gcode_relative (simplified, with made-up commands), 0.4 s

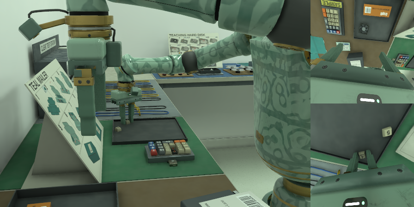R 566 -292 18, 0 0 -100, 80 60 0, 25. L 575 385 257, 0 0 -100, 0 -100 0, 110. Base. Camera 495 866 408, -3 -96 -27, -100 3 0

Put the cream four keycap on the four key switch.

T1 G91 G1 X-0.3 Y-0.4 Z0.2 A0.0 B0.0 C0.0 S13.0
